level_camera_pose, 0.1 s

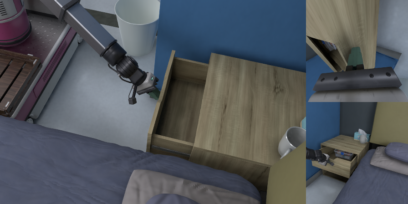R 78 1045 795, 68 72 -17, -70 70 17, 0. Camera 1443, 5 81 59, 100 -6 0
R519761449568572483430570517000

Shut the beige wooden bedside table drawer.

R534762445568571483431570517000
